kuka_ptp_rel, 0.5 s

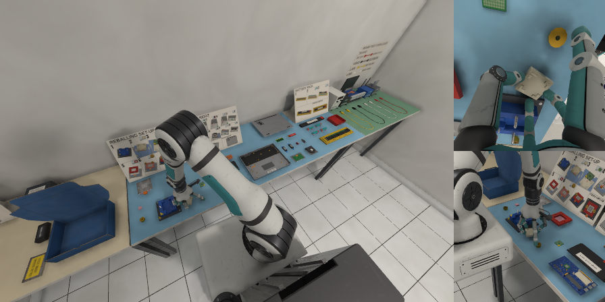R joints -33 47 115 0 17 -107, 437 243 29, 0 0 -100, -76 65 0, 50, tips 0 -26 145, 98 -32 140, 18 31 147, -22 30 144, -98 -32 140. Torso joints 775. Base. Camera 14 160 916, 59 -25 -77, -39 -92 0

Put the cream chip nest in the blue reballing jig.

PTP_REL {A1 -1.98, A2 -6.17, A3 0.54, A4 0.05, A5 5.75, A6 30.57}
GRIP(35.6)
